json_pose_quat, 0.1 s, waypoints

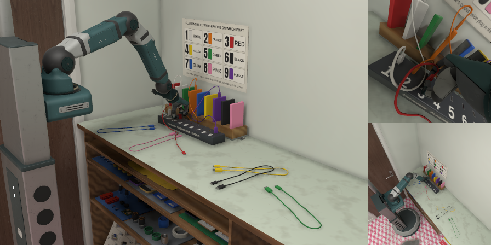R 699 145 42, 5 14 -99, 100 2 6, 4, tips 18 33 106, 19 59 108, 6 45 63. Base. Camera -549 -1573 732, 56 76 -32, 80 -60 -1
{"arm": {"position": [0.699, 0.145, 0.042], "rotation": [0.029, -0.696, -0.714, -0.069], "gripper": 0.004, "thumb": [0.018, 0.033, 0.106], "index": [0.019, 0.059, 0.108], "middle": [0.006, 0.045, 0.063]}, "base": [0.000, 0.000, 0.000]}

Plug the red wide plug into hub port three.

{"arm": {"position": [0.699, 0.145, 0.041], "rotation": [0.036, -0.697, -0.713, -0.070], "gripper": 0.000, "thumb": [0.019, 0.042, 0.102], "index": [0.020, 0.050, 0.104]}, "base": [0.000, 0.000, 0.001]}
